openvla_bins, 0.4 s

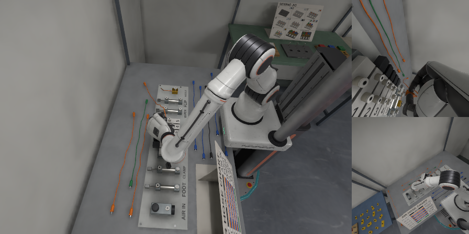R -54 31 943, 31 -28 91, -91 -35 20, 0, tips 25 51 154, 26 78 156, 9 63 90, -15 60 80, -31 59 73. Base. Camera 903, 6 -59 -80

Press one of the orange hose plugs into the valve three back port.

125 139 143 132 123 129 0 128 128 128 128 128 128 128 128 128 128 128 128 128 128 128 128 128 128
